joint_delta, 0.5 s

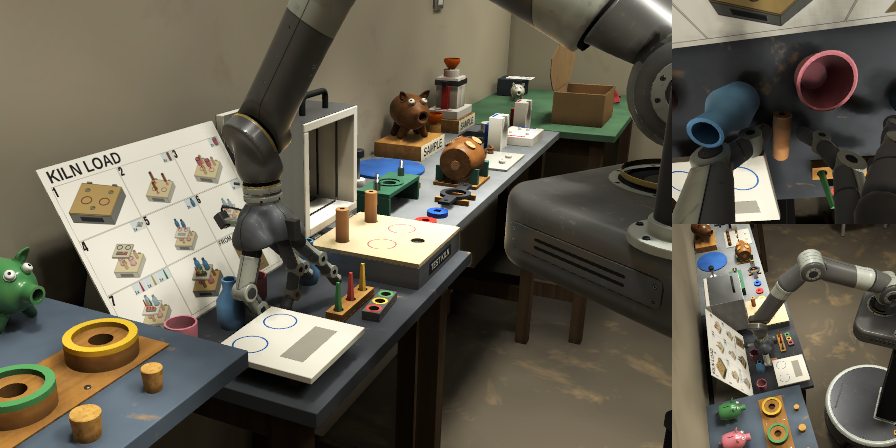R joints -30 55 -4 92 -5 44 78, 558 261 24, -8 -3 -100, 40 -91 0, 32, tips 0 -29 176, 30 124 157, 0 27 178, -30 124 157. Torso joints 833. Base. Camera -431 701 534, 83 -46 -32, -49 -87 0

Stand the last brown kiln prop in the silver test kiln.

R499500500501500499501475t500503500i500500501m500494500r500500500 B500500500
